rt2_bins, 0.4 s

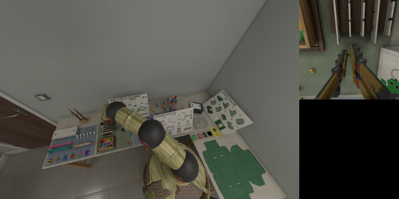R 572 391 36, 0 0 -100, 99 -11 0, 8. Base. Camera 52 175 1107, 57 -21 -79, -33 -94 1

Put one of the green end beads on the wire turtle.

0 116 75 185 128 128 128 245 128 128 128
